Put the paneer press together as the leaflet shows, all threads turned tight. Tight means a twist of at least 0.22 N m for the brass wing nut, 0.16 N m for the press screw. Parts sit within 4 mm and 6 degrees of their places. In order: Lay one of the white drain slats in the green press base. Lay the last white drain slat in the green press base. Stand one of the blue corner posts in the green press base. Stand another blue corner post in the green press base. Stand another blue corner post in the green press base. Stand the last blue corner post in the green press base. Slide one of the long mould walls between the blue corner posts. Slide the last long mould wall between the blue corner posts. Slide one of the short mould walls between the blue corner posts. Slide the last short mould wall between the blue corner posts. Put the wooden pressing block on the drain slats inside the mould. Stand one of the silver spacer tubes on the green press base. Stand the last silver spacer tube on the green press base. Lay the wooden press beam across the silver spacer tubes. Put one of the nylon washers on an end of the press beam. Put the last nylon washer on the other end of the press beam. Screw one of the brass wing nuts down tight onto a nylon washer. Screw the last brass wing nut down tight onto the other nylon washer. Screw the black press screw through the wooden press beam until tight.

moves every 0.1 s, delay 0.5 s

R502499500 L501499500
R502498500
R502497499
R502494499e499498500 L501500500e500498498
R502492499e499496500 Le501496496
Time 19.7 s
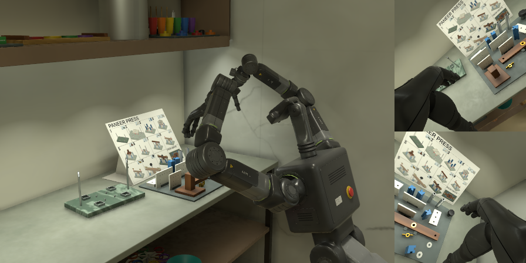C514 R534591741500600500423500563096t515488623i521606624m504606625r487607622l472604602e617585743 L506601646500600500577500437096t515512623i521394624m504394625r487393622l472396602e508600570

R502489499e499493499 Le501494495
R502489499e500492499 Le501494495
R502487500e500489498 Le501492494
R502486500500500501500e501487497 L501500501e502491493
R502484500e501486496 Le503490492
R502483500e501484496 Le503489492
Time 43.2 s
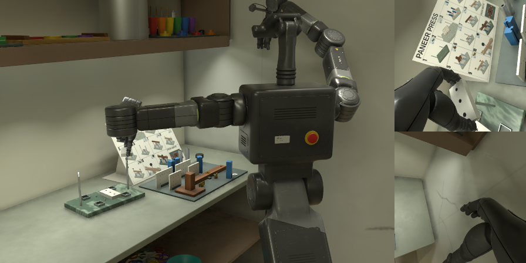C514 R576526765500600500481500598096t515488623i521606624m504606625r487607622l472604602e633521700 L427625684483599497522500403081t515500625i523404626m506404625r490457556l478458551e443571585

L483549485500487500500
L491541492500492500500
L497531496
L500518499
L501508499
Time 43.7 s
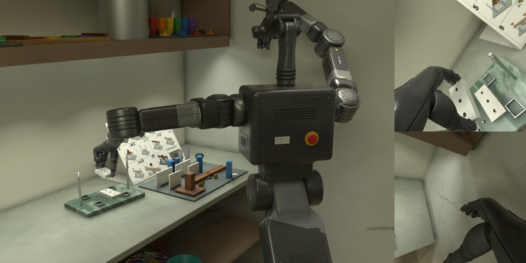C514 R576526765500600500481500598096t515488623i521606624m504606625r487607622l472604602e633521700 L409643666487599489567500426081t515500625i523404626m506404625r490457556l478458551e445572578

Lt499484500i500509501
hold
hold
hold
L502499500500499500500
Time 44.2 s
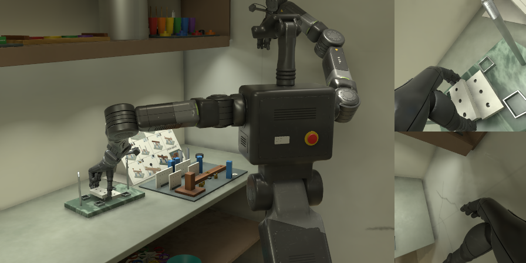C514 R576526765500600500481500598096t515488623i521606624m504606625r487607622l472604602e633521700 L405659662489599487574500433081t515500625i523404626m506404625r490457556l478458551e443572584

L502500499500498500500t502483501i499508501
L502502499
L502503499
L501504499
L501506499
L501507500
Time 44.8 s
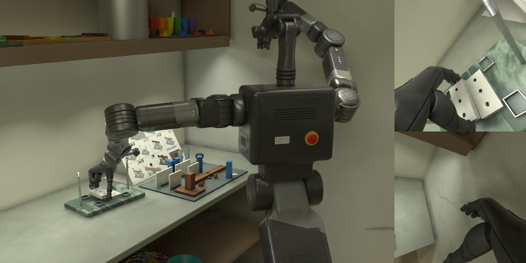C514 R577526765500600500481500598096t515488623i521606624m504606625r487607622l472604602e633521700 L405660662489599487574500433081t514500625i524404626m506404625r490457556l478458551e443572585

L501499500
hold
hold
hold
hold
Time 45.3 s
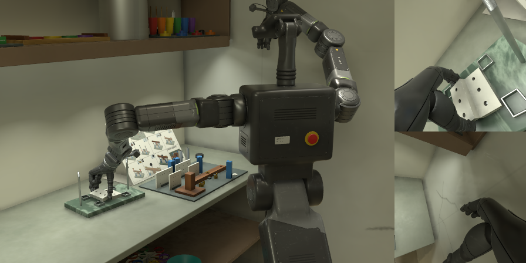C514 R577526765500600500481500598096t515488623i521606624m504606625r487607622l472604602e633521700 L405661662489599488575500434081t514500625i523404626m506404625r490457556l478458551e442572585

hold
L502494500
L502490500
hold
L501498500
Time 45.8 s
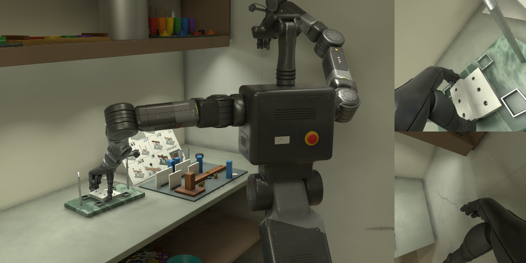C514 R576526765500600500481500598096t515488623i521606624m504606625r487607622l472604602e633521700 L405661662489599487575500434081t515500625i523404626m506404625r490457556l478458551e442572585

hold
hold
hold
hold
hold
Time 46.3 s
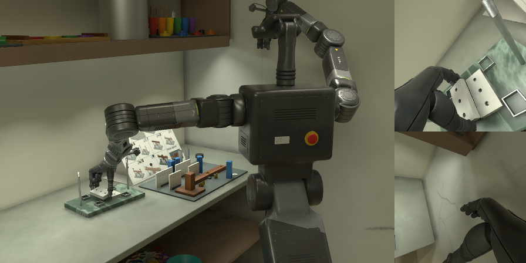C514 R576526765500600500481500598096t515488623i521606624m504606625r487607622l472604602e633521700 L406659662489599487575500434081t515500625i523404626m506404625r490457556l478458551e443572584

L501498500498500502500
L501499500496500503500
L502499501494500505500
L502500501493500506500
L502499501494500506500
L502499501495500505500
hold
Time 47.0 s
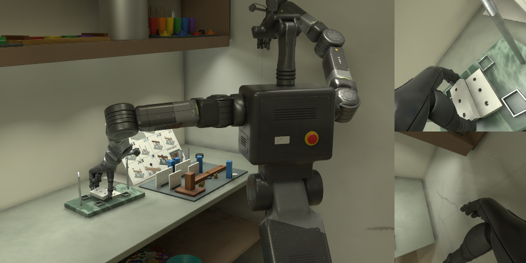C514 R577526765500600500481500598096t515488623i521606624m504606625r487607622l472604602e633521700 L406660662488598486575500434081t515500625i523404626m506404625r490457556l478458551e443572585

hold
L501499499
hold
hold
hold
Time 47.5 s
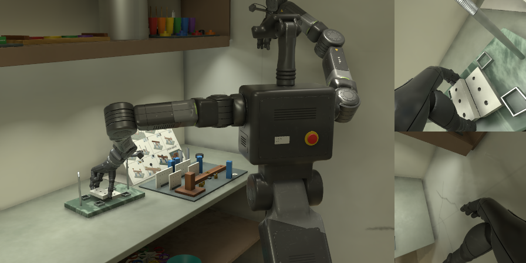C514 R577526765500600500481500598096t515488623i521606624m504606625r487607622l472604602e633521700 L406660662481595477575499434081t515500625i523404626m506404625r490457556l478458551e441572589

hold
L500499500
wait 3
L502499500
L502500499499501501500
L502501499
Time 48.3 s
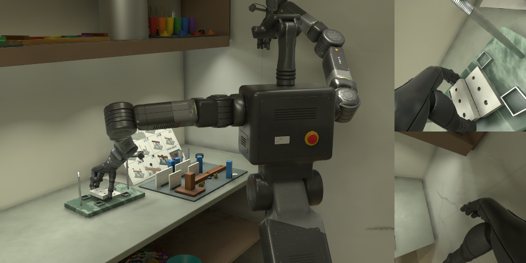C514 R577526765500600500481500598096t515488623i521606624m504606625r487607622l472604602e633521700 L405660662480595476575499434081t515500625i523404626m506404625r490457556l478458551e441572590

L502503500499501501500
L501504500
L501506500
L501507499t501484501i500509502
L501499500
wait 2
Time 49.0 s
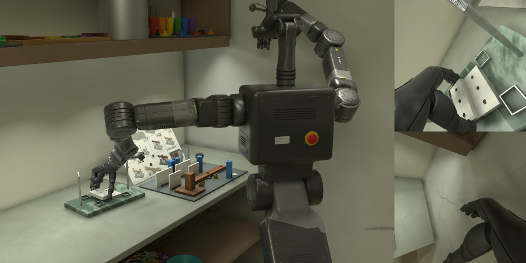C514 R577526765500600500481500598096t515488623i521606624m504606625r487607622l472604602e633521700 L406661662479595475575499433081t515500625i523404626m506404625r490457556l478458551e441572591

hold
hold
hold
hold
hold
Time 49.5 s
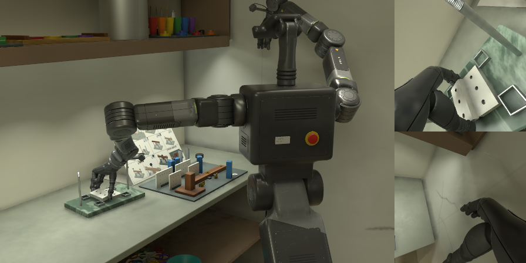C514 R577526765500600500481500598096t515488623i521606624m504606625r487607622l472604602e633521700 L406661662479595475574499433082t514501625i523404626m506404625r490457556l478458551e441572591

L501500499t503483501
hold
hold
L501499501
L501498500
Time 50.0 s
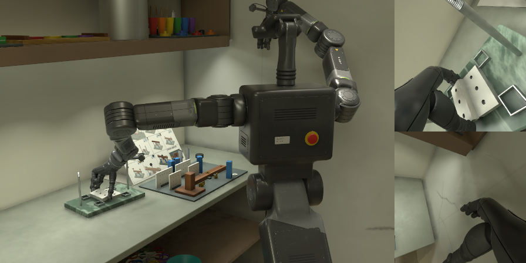C514 R577526765500600500481500598096t515488623i521606624m504606625r487607622l472604602e633521700 L406661662479594475574499433082t514501625i523404626m506404626r490457556l478458551e441572591

L501499499
L501500499
L501501499
L500501499
L501501500
L502500500
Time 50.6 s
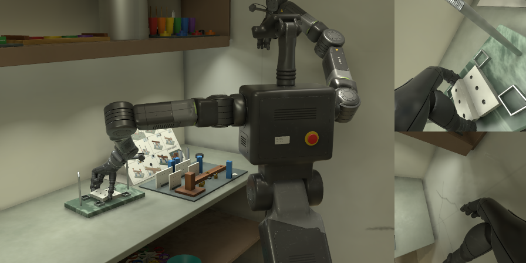C514 R577526765500600500481500598096t515488623i521606624m504606625r487607622l472604602e633521700 L406661662479594475574499433082t515501625i524404626m506405626r490457556l478458551e441572591

L501499499
hold
hold
L501500499
L501501499
hold
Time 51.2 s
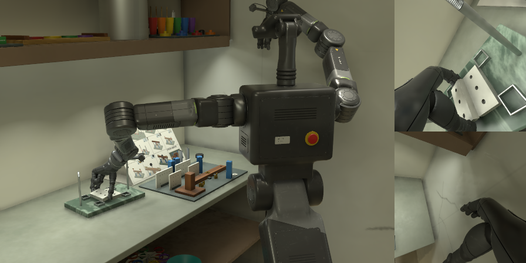C514 R577526765500600500481500598096t515488623i521606624m504606625r487607622l472604602e633521700 L406662662479594475574499433082t515501625i523404626m506405626r490457556l478458551e441572591

L500499499
hold
hold
Lt500483501i500510501m499506500
L501500500
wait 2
L500501499499500500500
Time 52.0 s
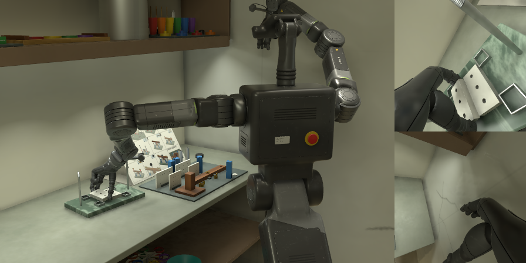C514 R577526765500600500481500598096t515488623i521606624m504606625r487607622l472604602e633521700 L406662661479594475574499433082t516501625i524404627m506405626r490457556l478458551e441572591

hold
L500502499498500500500
hold
L500501499
L500500499499500501500
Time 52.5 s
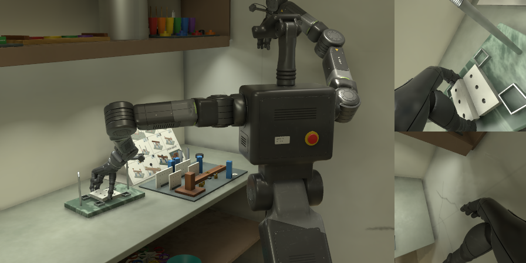C514 R577526765500600500481500598096t515488623i521606624m504606625r487607622l472604602e633521700 L406662661479594475574499433081t515501625i524405626m505405626r490457556l478458551e441572591

hold
L501500499
hold
L501499500
L501498501
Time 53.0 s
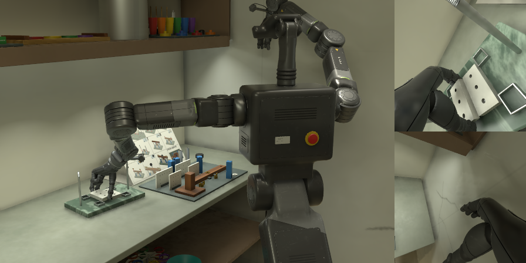C514 R577526765500600500481500598096t515488623i521606624m504606625r487607622l472604602e633521700 L406662661479594473574498433081t515501625i524405626m505405625r490457556l478458551e440572592

hold
L503497500
hold
L502499500t500483501m501507500
L500500500
L500501499
L500501499
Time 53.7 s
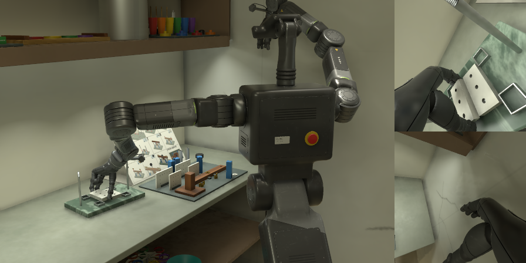C514 R576526765500600500481500598096t515488623i521606624m504606625r487607622l472604602e633521700 L405662661478594473574498433081t515501625i524404626m505405625r490457556l478458551e440572592

hold
L500500499
L500499498
L499498498
L500498499
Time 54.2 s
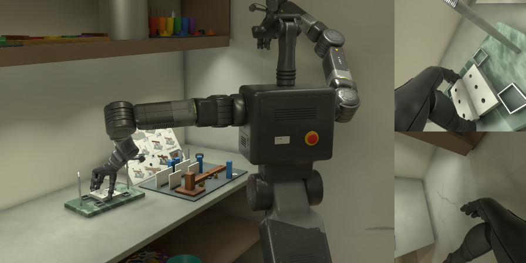C514 R577526765500600500481500598096t515488623i521606624m504606625r487607622l472604602e633521700 L406662661478594473574498433081t515501625i524405626m506405625r490457556l478458551e440572592

L500497501
hold
L500498501
L500500500t502483501i498509501
hold
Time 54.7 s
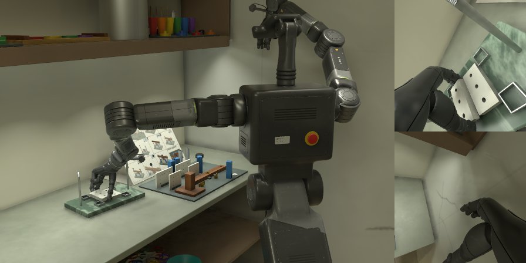C514 R576526765500600500481500598096t515488623i521606624m504606625r487607622l472604602e633521700 L405662661478594473574498433081t515501625i524405626m506405625r490457556l478458551e440572592

L501501499
L500501500
L500501499
hold
L500500498
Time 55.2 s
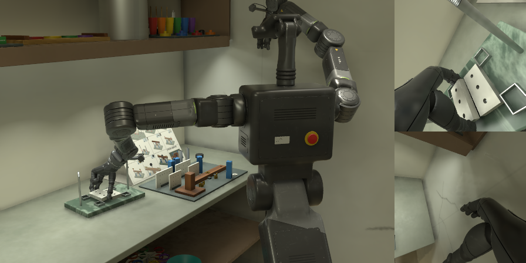C514 R576526765500600500481500598096t515488623i521606624m504606625r487607622l472604602e633521700 L405662661478594473574498433081t515501625i524405626m506405625r490457556l478458551e440572592

L500501499
L500501499500500501500
L500501498t499483501
L500501498499501501500
L500501498
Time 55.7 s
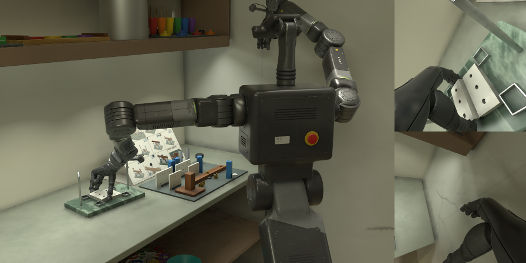C514 R577526765500600500481500598096t515488623i521606624m504606625r487607622l472604602e633521700 L405663661478594473574498433081t516501625i523404626m506405625r490457556l478458551e440572592

L500502498
L500501498500500500500
hold
L500499500t498483501i501509502
hold
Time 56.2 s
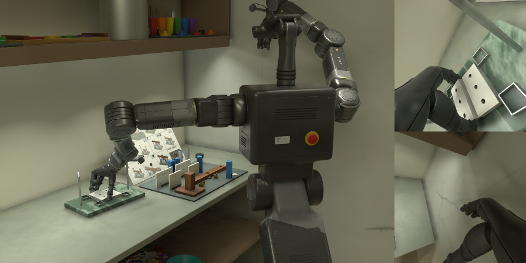C514 R577526765500600500481500598096t515488623i521606624m504606625r487607622l472604602e633521700 L405663661477593473574499432081t516501625i523405626m506405626r490457556l478458551e440572593

hold
hold
Lt497482501m500506500
L501500499
L501502499
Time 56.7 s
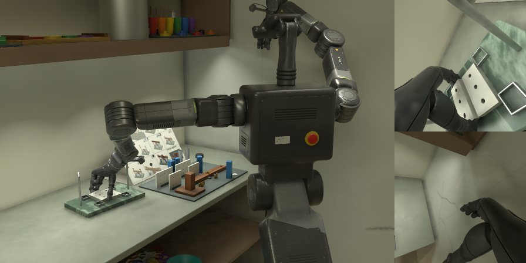C514 R577526765500600500481500598096t515488623i521606624m504606625r487607622l472604602e633521700 L405663661476593473573499432081t516501625i523404626m506405626r490457556l478458551e440572593

L501504499
hold
L500504499
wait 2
L500501499t498487501i501506501m500504500
L500498499t499496501i500502501m500501500
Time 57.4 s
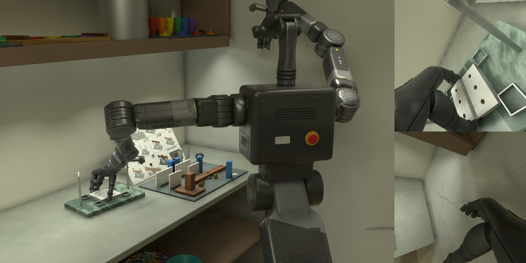C514 R577526765500600500481500598096t515488623i521606624m504606625r487607622l472604602e633521700 L405663662476593474574500432082t515501625i523404627m506405626r490457556l478458551e440572593

L500498499t500501500i500499500m500499500
Lt500501500m500499500
Lt500501500i499499500m500498500
Lt499502500i500499500m500497500
Li500499500m500497500
Lt500502500i500499500m500496500r500502502l500501502
L501494500
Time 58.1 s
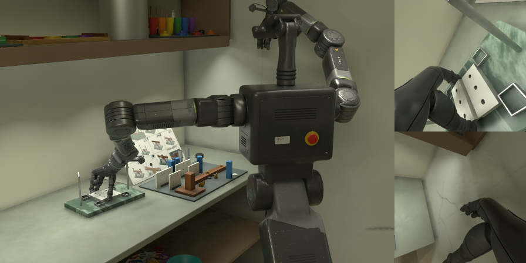C514 R576526765500600500481500598096t515488623i521606624m504606625r487607622l472604602e633521700 L405663662476593473573499432085t516503625i524402627m506405626r490457556l478458551e440572593

L501485500t500501500r500501502
L503471501t500501500r500500502l500500502
L506458504501501500500r500501506l501502503
L513448509501502499500t500495500i501500499m500504500r500501508l501502506
L522444516502504499500t500490500i501505499m500510500r500501506l501501505
